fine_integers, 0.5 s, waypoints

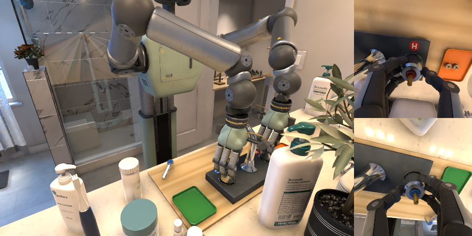R 557 -89 87, 1 -4 -100, 30 -95 5, 40, tips 0 -26 144, 23 20 146, 0 32 147, -23 20 146. L 558 114 87, -1 -4 -100, -3 100 -4, 40, tips 0 26 144, 23 -21 146, 0 -31 147, -23 -21 145. Base. Camera 863 -468 467, -77 48 -41, 53 85 -1
55691,-8919,8673,30617,4630,81,4022,0,-2619,14439,2303,2012,14637,0,3174,14668,-2303,1996,14598,55834,11406,8716,452,-31295,695,3996,0,2627,14416,2303,-2055,14553,0,-3138,14656,-2303,-2102,14540,0,0,0

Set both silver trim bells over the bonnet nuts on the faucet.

56029,-9133,8673,28551,-12173,-318,2607,0,136,13353,2303,671,14158,0,1427,14263,-2303,664,14107,56172,11192,8716,-15830,-26651,707,2536,0,122,13508,2303,-1152,14319,0,-786,13979,-2303,-1025,14215,0,-21,-2
